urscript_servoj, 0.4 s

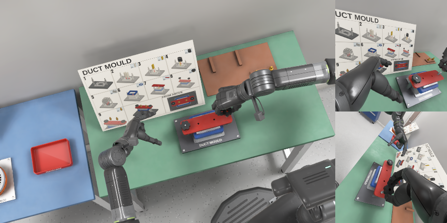R joints 74 46 -79 114 74 -57 8, 430 -79 157, 2 1 -100, 51 86 1, 26, tips 15 24 125, 24 66 125, 7 64 126, -10 43 56, -22 42 51. L joints 46 43 -41 81 100 -57 8, 531 164 142, -26 -70 -67, -94 34 0, 96, tips 15 11 123, 24 -102 125, 6 -105 125, -10 -40 66, -21 -39 59. Torso joints 366. Base. Camera 27 275 1641, 33 -12 -94, -56 -82 -10
servoj([1.2931, 0.8062, -1.3723, 1.9846, 1.2912, -0.9870, 0.1370]) # right
rq_move(187) # right
set_thumb([0.015, 0.024, 0.125]) # right
set_index([0.024, 0.066, 0.125]) # right
set_middle([0.007, 0.064, 0.126]) # right
set_ring([-0.010, 0.043, 0.056]) # right
set_little([-0.022, 0.042, 0.051]) # right
servoj([0.7980, 0.7573, -0.7222, 1.4070, 1.7524, -1.0012, 0.1343]) # left
rq_move(0) # left
set_thumb([0.015, 0.011, 0.123]) # left
set_index([0.024, -0.102, 0.125]) # left
set_middle([0.006, -0.105, 0.125]) # left
set_ring([-0.010, -0.040, 0.066]) # left
set_little([-0.021, -0.039, 0.059]) # left
set_torso([0.366])
set_base([0.000, 0.000, 0.0000])

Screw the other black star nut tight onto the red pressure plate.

servoj([1.2773, 0.8034, -1.3781, 1.9809, 1.2762, -0.9745, 0.1338]) # right
rq_move(225) # right
set_thumb([0.016, 0.043, 0.120]) # right
set_index([0.023, 0.058, 0.123]) # right
set_middle([0.006, 0.053, 0.121]) # right
servoj([0.7976, 0.7579, -0.7222, 1.4083, 1.7521, -1.0009, 0.1352]) # left
rq_move(1) # left
set_thumb([0.015, 0.010, 0.124]) # left
set_index([0.023, -0.104, 0.125]) # left
set_little([-0.021, -0.039, 0.060]) # left
